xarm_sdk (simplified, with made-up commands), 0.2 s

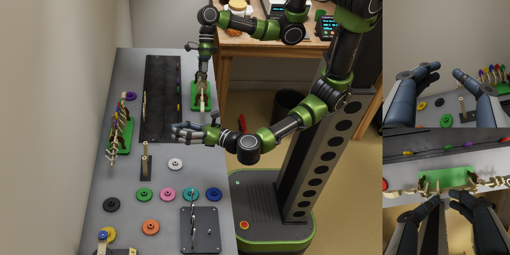R 403 -169 1016, 1 -8 -100, -5 -100 8, 15, tips 0 -20 148, 12 13 147, -12 13 146. L 526 280 1128, 99 -5 12, -1 -94 -34, 22, tips 0 20 145, 12 -19 147, -12 -19 147. Base. Camera 546 1059 1945, -6 -69 -72, -100 4 5
right.set_servo_cartesian([402.8, -169.1, 1016.4, 175.6, -0.5, -2.6])
right.set_gripper_position(102)
right.move_thumb(0.0, -19.7, 147.5)
right.move_index(11.5, 12.7, 146.9)
right.move_middle(-11.5, 12.6, 146.1)
left.set_servo_cartesian([525.9, 279.6, 1127.5, -70.4, -68.9, -111.3])
left.set_gripper_position(148)
left.move_thumb(0.0, 20.2, 145.2)
left.move_index(11.5, -18.6, 147.0)
left.move_middle(-11.5, -19.2, 146.6)
base.move(0.0, 0.0, 0.0)

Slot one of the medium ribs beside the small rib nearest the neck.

right.set_servo_cartesian([403.3, -168.4, 1027.8, 175.5, -0.5, -2.6])
right.set_gripper_position(90)
right.move_thumb(0.0, -15.7, 146.5)
right.move_index(11.5, 12.8, 146.8)
right.move_middle(-11.5, 12.7, 146.1)
left.set_servo_cartesian([525.6, 279.8, 1127.6, -70.4, -68.9, -111.4])
left.set_gripper_position(147)
left.move_thumb(0.0, 20.3, 145.2)
left.move_index(11.5, -18.5, 147.1)
left.move_middle(-11.5, -19.3, 146.5)
base.move(0.0, -0.2, 0.0)
